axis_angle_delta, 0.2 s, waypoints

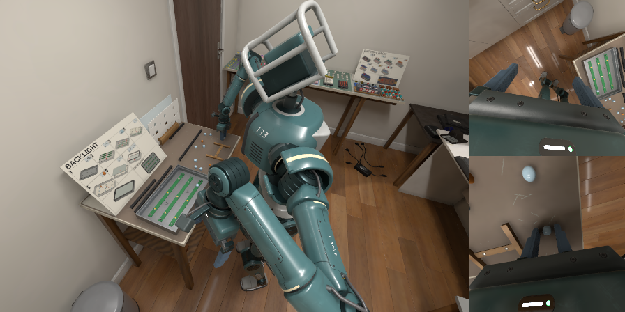R 177 -516 15, 0 0 -100, -50 -87 0, 30. L 303 330 385, 22 9 -97, 38 -92 0, 110. Base. Camera 297 562 884, -13 -71 -69, -99 13 5

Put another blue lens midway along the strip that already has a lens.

right position: 0.0 0.0 -0.3; rotation: 0.76 0.65 -0.05 0.8
left position: 0.0 0.0 0.0
base: 0.0 0.0 0.0
